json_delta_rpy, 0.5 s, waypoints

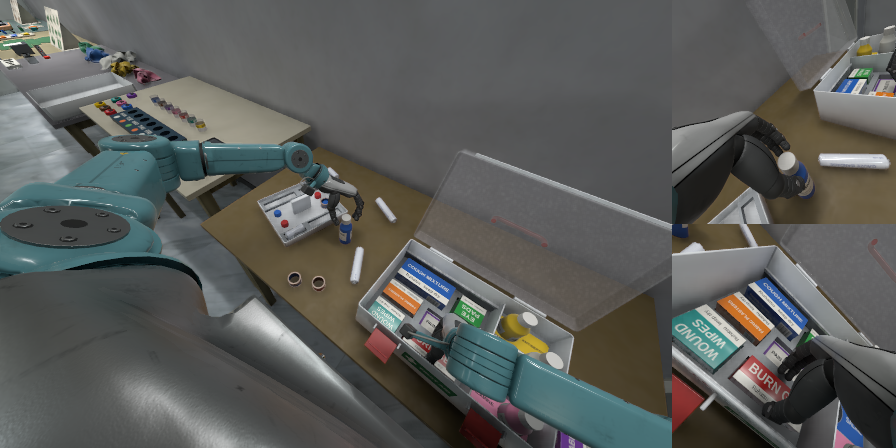R 345 -55 47, -22 1 -98, 98 -5 -22, 46, tips 15 15 125, 21 76 125, 4 76 126. L 482 285 107, -16 -27 -95, -86 51 0, 43, tips 15 -18 124, 21 -75 125, 4 -76 125. Base. Camera 131 47 592, 50 39 -77, 62 -79 0

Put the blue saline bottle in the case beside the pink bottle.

{"right": {"position": {"x": 39.4, "y": -26.7, "z": 63.7}, "rotation": {"roll": -0.1, "pitch": -1.6, "yaw": 12.6}, "grip": 0.47, "thumb": {"thumb_x": 0.0, "thumb_y": 0.7, "thumb_z": 0.0}, "index": {"index_x": -0.1, "index_y": -0.5, "index_z": 0.0}, "middle": {"middle_x": 0.0, "middle_y": 0.2, "middle_z": 0.0}}, "left": {"position": {"x": 0.0, "y": 0.1, "z": 0.1}, "thumb": {"thumb_x": 0.1, "thumb_y": 0.6, "thumb_z": -0.2}, "index": {"index_x": 0.0, "index_y": -0.1, "index_z": 0.0}, "middle": {"middle_x": -0.7, "middle_y": 0.6, "middle_z": 0.0}}, "base": {"forward": 0.3, "left": -0.2, "turn_left": 0.0}}
